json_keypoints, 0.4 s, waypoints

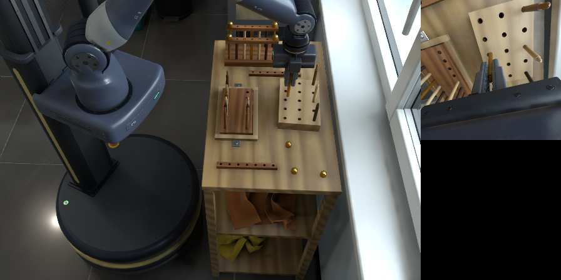R 519 278 105, 1 0 -100, 91 41 0, 8. Base. Camera 749 -577 992, -31 51 -80, 88 47 -4
{"arm": {"points": [518.3, 278.5, 225.1, 506.2, 272.4, 105.0, 531.5, 284.0, 105.2]}, "base": [0.0, 0.0, 0.000]}

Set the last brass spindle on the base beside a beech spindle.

{"arm": {"points": [452.8, 219.7, 226.2, 443.8, 214.9, 106.2, 462.0, 223.2, 106.2]}, "base": [-0.1, 0.1, 0.000]}
